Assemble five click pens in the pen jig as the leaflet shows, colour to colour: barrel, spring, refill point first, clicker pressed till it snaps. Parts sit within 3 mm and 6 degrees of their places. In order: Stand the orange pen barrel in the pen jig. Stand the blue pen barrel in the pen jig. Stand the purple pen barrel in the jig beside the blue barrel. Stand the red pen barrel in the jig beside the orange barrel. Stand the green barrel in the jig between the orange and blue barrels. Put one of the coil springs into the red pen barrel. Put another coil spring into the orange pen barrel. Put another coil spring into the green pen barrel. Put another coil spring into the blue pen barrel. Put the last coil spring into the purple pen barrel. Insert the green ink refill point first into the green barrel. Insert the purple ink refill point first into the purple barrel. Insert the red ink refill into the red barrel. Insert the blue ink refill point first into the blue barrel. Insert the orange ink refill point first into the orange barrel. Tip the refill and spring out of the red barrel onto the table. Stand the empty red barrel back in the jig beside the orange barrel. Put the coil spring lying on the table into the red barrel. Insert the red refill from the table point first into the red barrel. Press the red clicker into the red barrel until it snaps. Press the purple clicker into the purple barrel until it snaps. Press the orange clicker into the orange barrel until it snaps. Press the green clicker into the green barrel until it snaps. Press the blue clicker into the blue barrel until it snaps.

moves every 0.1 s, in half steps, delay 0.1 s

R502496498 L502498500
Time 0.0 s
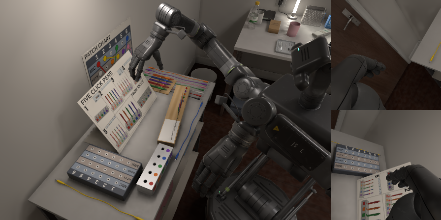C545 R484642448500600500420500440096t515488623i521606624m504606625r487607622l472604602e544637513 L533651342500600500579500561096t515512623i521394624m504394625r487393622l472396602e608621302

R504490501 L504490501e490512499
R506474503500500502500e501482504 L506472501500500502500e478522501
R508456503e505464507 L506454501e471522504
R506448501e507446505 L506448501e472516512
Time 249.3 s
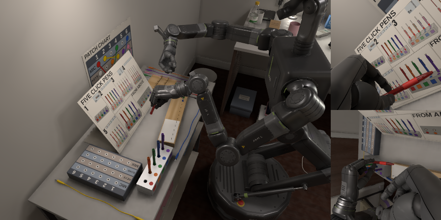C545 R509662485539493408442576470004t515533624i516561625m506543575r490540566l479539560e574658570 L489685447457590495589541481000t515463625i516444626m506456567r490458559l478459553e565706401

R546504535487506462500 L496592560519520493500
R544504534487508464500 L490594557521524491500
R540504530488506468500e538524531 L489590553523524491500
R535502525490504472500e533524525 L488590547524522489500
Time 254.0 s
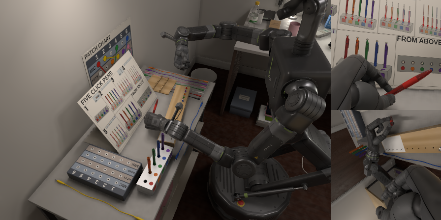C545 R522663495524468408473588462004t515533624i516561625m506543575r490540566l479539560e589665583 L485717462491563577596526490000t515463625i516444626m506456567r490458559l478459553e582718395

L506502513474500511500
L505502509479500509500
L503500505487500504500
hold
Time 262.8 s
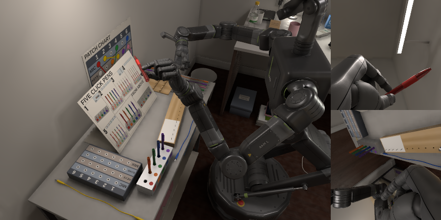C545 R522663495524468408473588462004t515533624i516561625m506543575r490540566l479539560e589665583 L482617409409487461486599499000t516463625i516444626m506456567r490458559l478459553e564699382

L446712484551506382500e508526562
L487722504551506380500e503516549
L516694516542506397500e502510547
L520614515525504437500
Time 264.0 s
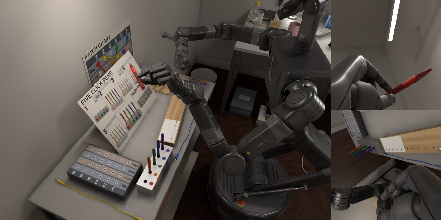C545 R522663495524468408473588462004t515533624i516561625m506543575r490540566l479539560e589665583 L484615410410483460483598497000t515463625i516444626m506456567r490458559l478459553e565702388

L678396569450498616500e488412408
L697442581449498618500e492428438
L708484591447498622500
L706538591445496624500
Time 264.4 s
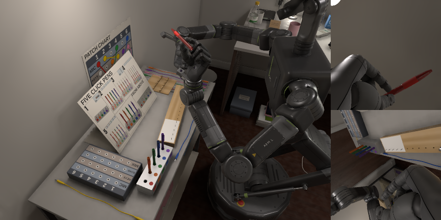C545 R522662495524468408473588462004t515533624i516561625m506543575r490540566l479539560e589665583 L521595424453415476421553469000t515463625i516444626m506456567r490458559l478459553e562686369

L690576585447496618500
L626568556465498582500
L552530521485500534500
L453468477512502471500
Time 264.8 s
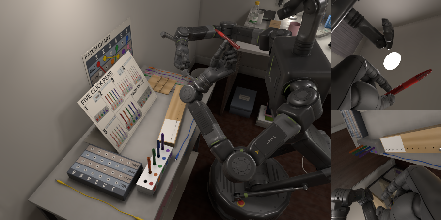C545 R522663495524468408473588462004t515533624i516561625m506543575r490540566l479539560e589665583 L554606439515401502409485462000t515463625i516444626m506456567r490458559l478459553e561676363

L373424442533504420500
L319430419545504391500
L298468412549504381500
L300520416551506382500
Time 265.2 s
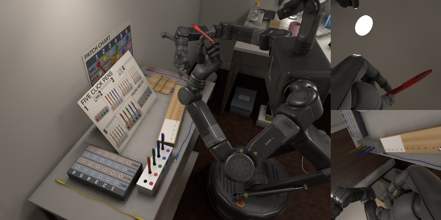C545 R522663495524468408473588462004t515533624i516561625m506543575r490540566l479539560e589665583 L526595426463409481415541467000t515463625i516444626m506456567r490458559l478459553e562681366

L315560424548506385500
L331604434548504385500e514582577
L354636444548504387500e518596618
L381674457550506384500e519586624
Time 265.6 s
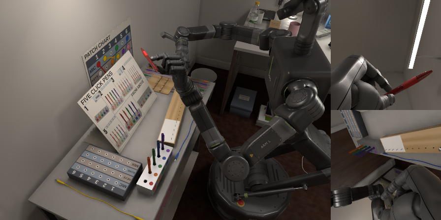C545 R522663495524468408473588462004t515533624i516561625m506543575r490540566l479539560e589665583 L487610411413470462471595492000t515463625i516444626m506456567r490458559l478459553e563694376

L413702472551506380500e514550589
L457720492549506378500e507526555
L499728508549506378500e505518549
L520674517539506406500e502512543
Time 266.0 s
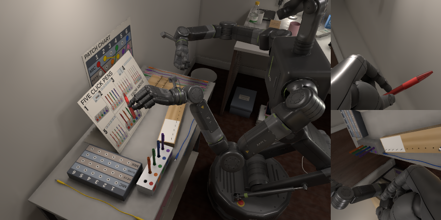C545 R522663495524468408473588462004t515533624i516561625m506543575r490540566l479539560e589665583 L472654406421554469548584524000t515463625i516444626m506456567r490458559l478459553e566706394

L518590513521504448500
hold
hold
hold
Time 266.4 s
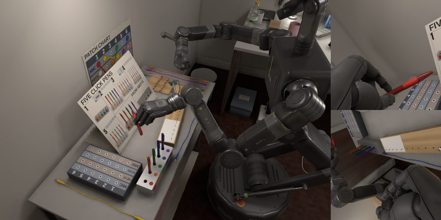C545 R522662495524468408473588462004t515533624i516561625m506543575r490540566l479539560e589665583 L476672409443579480572561533000t515463625i516444626m506456567r490458559l478459553e567707399

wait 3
L500496498
hold
hold
L502498500
L508502503494502501500
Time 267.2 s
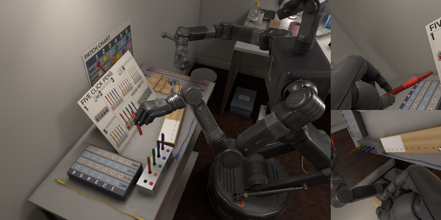C545 R522663495524468408473588462004t515533624i516561625m506543575r490540566l479539560e589665583 L476672409443579480572561533000t515463625i516444626m506456567r490458559l478459553e567707400

L513504508486506502500
L518508513478510501500
L522508517471512502500
L528512520467514502500
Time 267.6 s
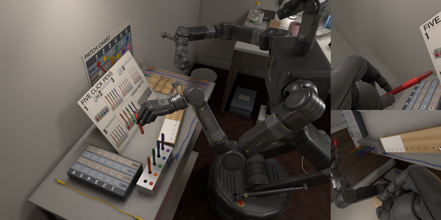C545 R522663495524468408473588462004t515533624i516561625m506543575r490540566l479539560e589665583 L477673410441577475573564525000t515463625i516444626m506456567r490458559l478459553e568708398

L529514522465514503500
L529514522463516503500
L529514522464516501500
L532514520464516501500
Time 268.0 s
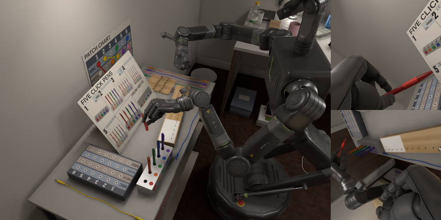C545 R522663495524468408473588462004t515533624i516561625m506543575r490540566l479539560e589665583 L483676415436567462573568498000t515463625i516444626m506456567r490458559l478459553e574711392

L532514520463516503500
L529514522463516503500e522500459
L529514522464516501500
L530514520464516501500
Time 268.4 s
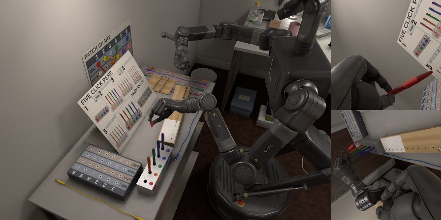C545 R522662495524468408473588462004t515533624i516561625m506543575r490540566l479539560e589665583 L489678419431555454570566473000t515463625i516444626m506456567r490458559l478459553e578713385

L531516522464516501500
L530516520463516503500
L530514520465516503500
L530516520464516501500
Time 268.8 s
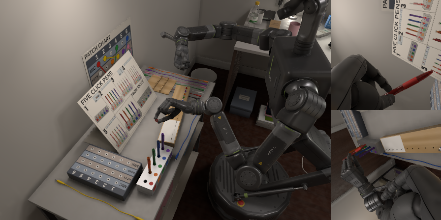C545 R522663495524468408473588462004t515533624i516561625m506543575r490540566l479539560e589665583 L494681423425541449565557450000t515463625i516444626m506456567r490458559l478459553e582712378

L530514520464516501500
L530514520463516503500
L530514518463516503500t502493498
L532516518464516501500e507482465
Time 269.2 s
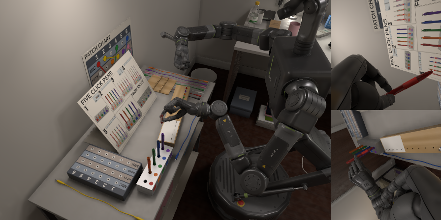C545 R522663495524468408473588462004t515533624i516561625m506543575r490540566l479539560e589665583 L500684427418527449558542430000t515463625i516444626m506456567r490458559l478459553e585710371

L530514518466516501500
L530514520465516503500
L530514520463516503500
L530514518464516501500
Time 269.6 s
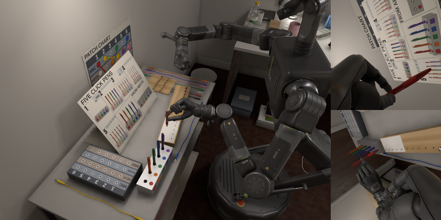C545 R522663495524468408473588462004t515533624i516561625m506543575r490540566l479539560e588665583 L505686431413515452550527417000t516463625i516444626m506456567r490458559l478459553e587707365

L528516518464516501500
L524524513469514502500
L519532511478510501500
L513534506486506500500
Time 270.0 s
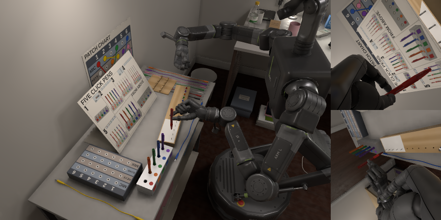C545 R522662495524468408473588462004t515533624i516561625m506543575r490540566l479539560e588665583 L510690435409503460541506409000t516463625i516444626m506456567r490458559l478459553e588704360

L506530503
L504520501
hold
hold
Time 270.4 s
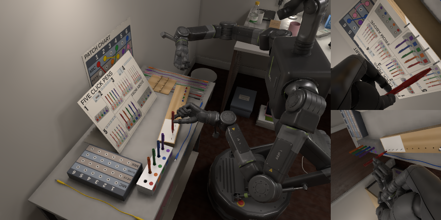C545 R522663495524468408473588462004t515533624i516561625m506543575r490540566l479539560e588665583 L511696436408500462538500408000t516463625i516444626m506456567r490458559l478459553e590705360

hold
L502500500500500502500
L504502503499500504500
L506504503
L506504503499500504500
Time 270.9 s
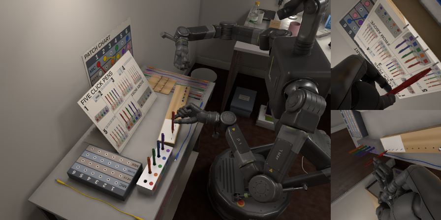C545 R522663495524468408473588462004t515533624i516561625m506543575r490540566l479539560e588665583 L511696436408499462538500408000t516463625i516444626m506456567r490458559l478459553e591705360

L506500503
hold
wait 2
L502500498
Lt500493498
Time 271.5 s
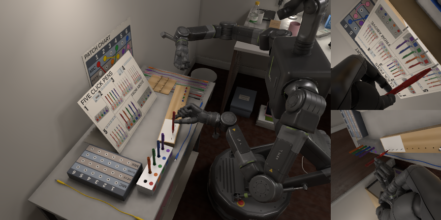C545 R522663495524468408473588462004t515533624i516561625m506543575r490540566l479539560e588665583 L512697437408498462538501408000t516463625i516444626m506456567r490458559l478459553e592706360

L502502500
L502500500
L502500500
L502500498
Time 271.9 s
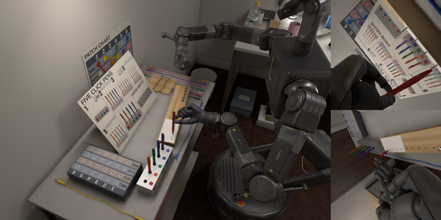C545 R522663495524468408473588462004t515533624i516561625m506543575r490540566l479539560e588665583 L512697437408497462538501408000t515463625i516444626m506456567r490458559l478459553e592706360

L502502498
L502504498e497494495
L502506500e496496497
L502506500e498498498
L500506498500500498500e502502500
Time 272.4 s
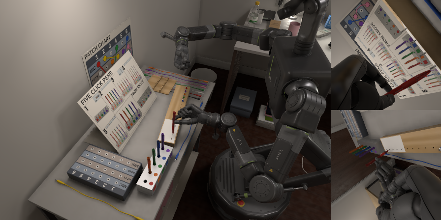C545 R522662495524468408473588462004t515533624i516561625m506543575r490540566l479539560e588665583 L512698437408497462538501408000t514463625i516444626m506456567r490458559l478459553e591706360

L500504498t501495498
hold
L502500500
L502500500t501496499
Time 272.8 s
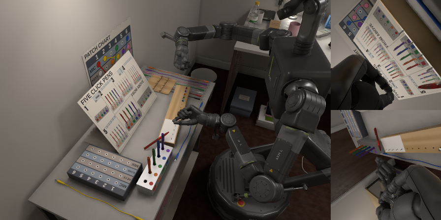C545 R521663495524468408473588462004t515533624i516561625m506543575r490540566l479539560e588665583 L512699437408498462538500408000t515459624i517447625m506456567r490458559l478459553e592706360

hold
L502500498
L502500498
L502500498t500498499i500502499r500500501l501500501
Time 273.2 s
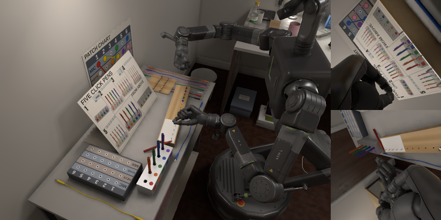C545 R522663495524468408473588462004t515533624i516561625m506543575r490540566l479539560e588665583 L512700437408498462538501408000t515459624i517447625m506456567r490458559l478459553e592706360

Lm500500501l501501501
hold
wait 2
Lt500498501i500502501m500500507r500501506l500501505
L502488500t500508501i499492501
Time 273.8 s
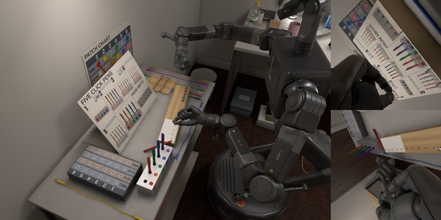C545 R522663495524468408473588462004t515533624i516561625m506543575r490540566l479539560e588665583 L512700437408498462538500408000t515459623i517447625m506456568r490458560l479460554e592706360

L502472498i499492500r500501505
L497462492501500494500
L491462481502500486500
L484466468505498476500
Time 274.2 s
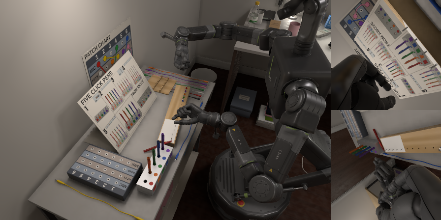C545 R522663495524468408473588462004t515533624i516561625m506543575r490540566l479539560e588665583 L512696436408499462538500408003t515466624i516440625m506456574r490460566l478461559e591705360

L480466457506498469500
L476464452507498463500
L475464450507498461500
L475464450509498461500
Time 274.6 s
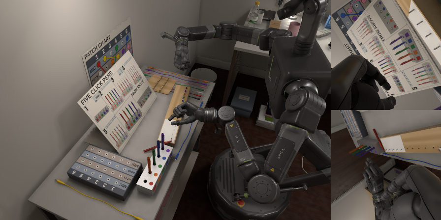C545 R522663495524468408473588462004t515533624i516561625m506543575r490540566l479539560e588665583 L507690428410519461539496408004t515467624i515439625m506456575r490460566l478461559e585695354

L475464448509498461500
L473464448510498459500
L473464448510498459500
L472466456510498459500
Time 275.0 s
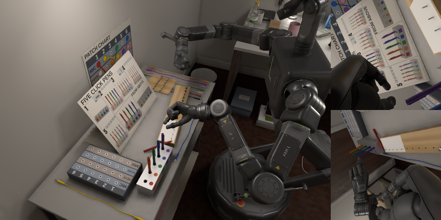C545 R522663495524468408473588462004t515533624i516561625m506543575r490540566l479539560e588665583 L503685420417541461539491408004t515467624i515439625m506456575r490460566l478461559e580682348

L468470469510498459500
L465474487510498459500
L463480507509498461500
L459484523507498461500
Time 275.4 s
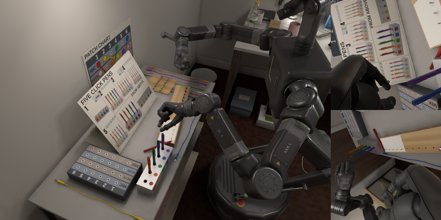C545 R522663495524468408473588462004t515533624i516561625m506543575r490540566l479539560e588665583 L496680412435567464537486408004t515467624i515439625m506456575r490460566l478461559e574674349

L455490536507498461500
L458494541507498461500
L464504540509498461500
L470516530509496461500
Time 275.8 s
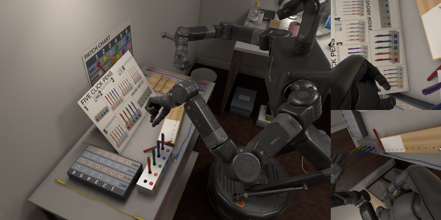C545 R521663495524468408473588462004t515533624i516561625m506543575r490540566l479539560e588665583 L488679418457584467533481408004t515467624i515439625m506456575r490460566l478461559e560670362

L477530519507496463500
L485542510507498463500
L489552505509498461500
L494560501509498461500
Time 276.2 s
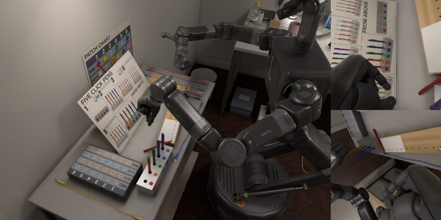C545 R522663495524468408473588462004t515533624i516561625m506543575r490540566l479539560e589665583 L484685423482594472529478407004t515467624i515439625m506456575r490460566l478461559e552668373

L496562499507498463500
L496562497507498463500
L494560497507498463500
L496560497507498465500
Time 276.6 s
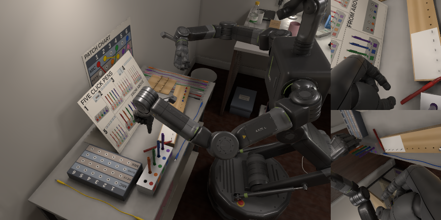C545 R522663495524468408473588462004t515533624i516561625m506543575r490540566l479539560e589665583 L483698423509597477524476406004t515467624i515439625m506456575r490460566l478461559e549669382

L501558496506498471500
L507550495505498480500
L509540493503498490500
L509526495
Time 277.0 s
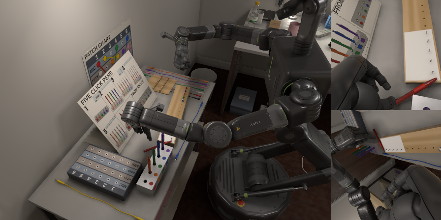C545 R521663495524468408473588462004t515533624i516561625m506543575r490540566l479539560e589665583 L483708423528594481520475405004t515467624i515439625m506456575r490460566l478461559e545667391

L506510497
L504500499
hold
hold
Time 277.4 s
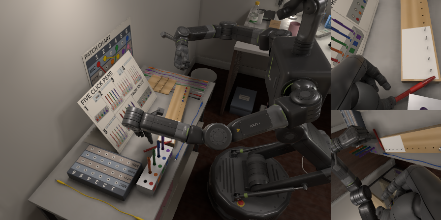C545 R522663495524468408473588462004t515533624i516561625m506543575r490540566l479539560e589665583 L484713422530594482520475405004t515467624i515439625m506456575r490460566l478461559e546669391

hold
hold
L504498501
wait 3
L506516497500500498500t501501500i500499500
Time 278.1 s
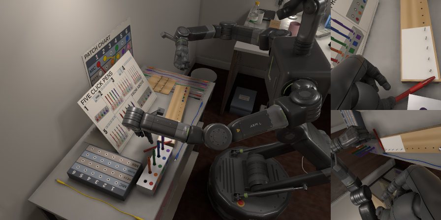C545 R522663495524468408473588462004t515533624i516561625m506543575r490540566l479539560e589665583 L485713422530594482520475405004t515467624i515439625m506456575r490460566l478461559e546670391

L509532493501502496500
L513540492t500501500
L513532492500500498500
L513530492
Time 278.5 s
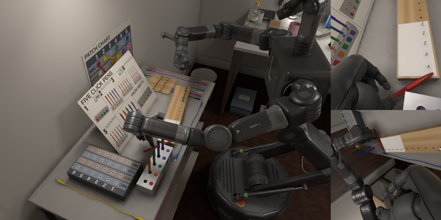C545 R522663495524468408473588462004t515533624i516561625m506543575r490540566l479539560e589665583 L486719421532593482519475405006t515468624i516439625m506456575r490460566l478461559e547672391

L511524495
L508516497
hold
hold
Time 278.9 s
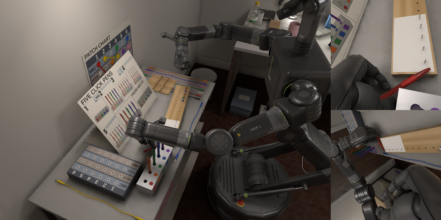C545 R522663495524468408473588462004t515533624i516561625m506543575r490540566l479539560e589665583 L488723420533593482519475405006t515468624i516439625m506456575r490460566l478461559e548675389

hold
Lt500495500i500505500
L504500499
Lt500495500i501505500
Lt500499500i500502500
Lt501495498i501506498m500500499r500500499
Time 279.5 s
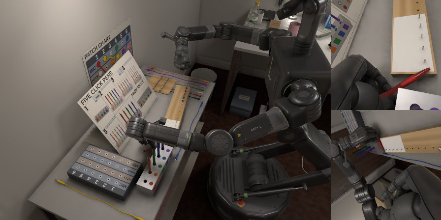C545 R522663495524468408473588462004t515533624i516561625m506543575r490540566l479539560e589665583 L488724420532593482519475405001t515465625i516442626m506456574r490460566l478461559e549676389

Lt501493497i501508497m500500497r500500497l501500497
hold
L502496500t500492498i501508498m500500497r500500497
L502486502m500500497r500500497l501500498
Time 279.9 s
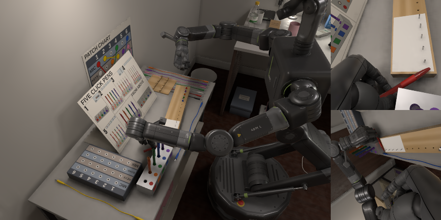C545 R522663495524468408473588462004t515533624i516561625m506543575r490540566l479539560e589665583 L488724420533593482519475405000t515464624i516443625m507456572r490460564l479461557e549676389

L501474504m500500497l500500498
L501468506m500500497r500500497l500500498
L501466510
L499458520t501492498m500500497r500499498l500499498
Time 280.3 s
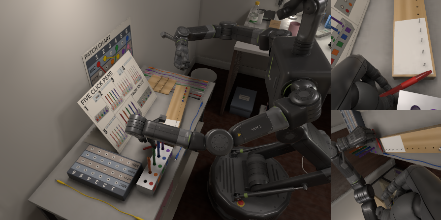C545 R522663495524468408473588462004t515533624i516561625m506543575r490540566l479539560e589665583 L488720421533593482519475405000t515464624i516443626m507456568r490460561l479461555e548674389

L498450528
L497446534e488470516
L497446534t502492498m500500498r500499499l500499499
L500456526
